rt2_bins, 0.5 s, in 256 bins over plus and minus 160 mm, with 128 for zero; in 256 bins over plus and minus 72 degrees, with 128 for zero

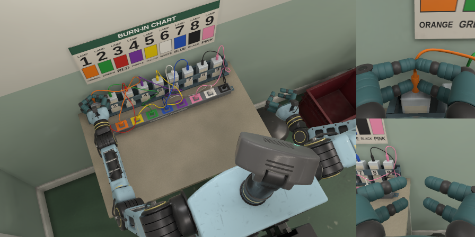R 417 -363 978, 100 0 -8, 0 -100 0, 22, tips 19 -19 109, 19 20 109, -19 19 109, -19 -19 109. L 687 328 960, 100 0 0, 0 -100 -2, 0, tips 19 5 108, 19 -6 108, -19 -10 108, -19 10 107. Base. Camera -37 220 2125, 39 -14 -91, -37 -93 -1

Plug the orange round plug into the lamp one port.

0 129 128 128 128 128 128 204 128 128 128 128 128 128 128 128 128 128 128 128 125 128 131 128 128 128 211 128 145 134 128 107 137 128 112 136 128 145 137 128 128 128
